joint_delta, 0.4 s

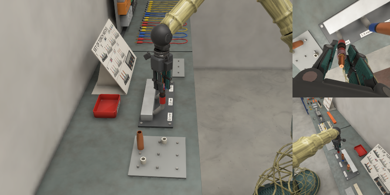R joints 146 25 28 104 -42 -59 89, 728 -195 187, 1 1 -100, -80 -60 -1, 29. Torso joints 533. Base. Camera 825 870 879, -2 -82 -58, -100 6 -5

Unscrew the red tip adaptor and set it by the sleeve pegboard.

R471541555498444461278471 B500500500
